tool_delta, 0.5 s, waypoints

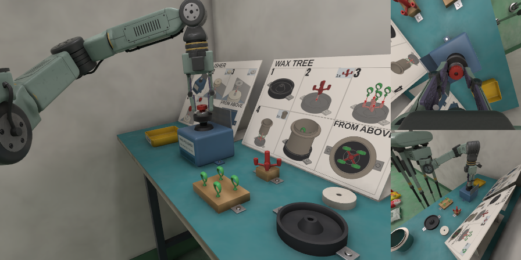R 6 141 717, 0 100 -1, -100 0 2, 36. Camera 305, -3 29 96, 100 10 0

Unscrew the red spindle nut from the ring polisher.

R500500500499500630500
